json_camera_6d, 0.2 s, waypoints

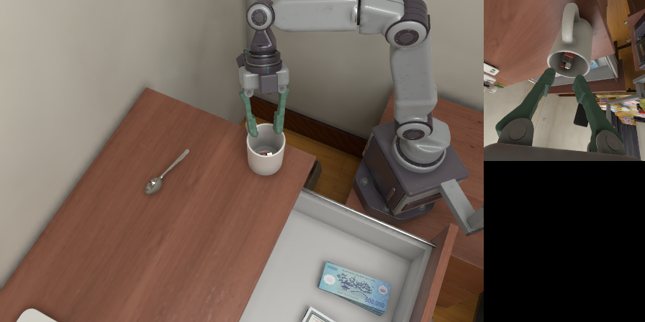R 47 -68 905, 5 87 49, 98 -14 14, 33. Camera 1768, -3 -46 -89
{"arm": {"position": [0.047, -0.068, 0.905], "rotation": [-0.188, -0.476, 0.859, 0.981, -0.139, 0.137], "gripper": 0.033}}

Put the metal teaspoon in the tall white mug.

{"arm": {"position": [0.015, -0.074, 0.897], "rotation": [-0.085, -0.510, 0.856, 0.996, -0.026, 0.083], "gripper": 0.033}}
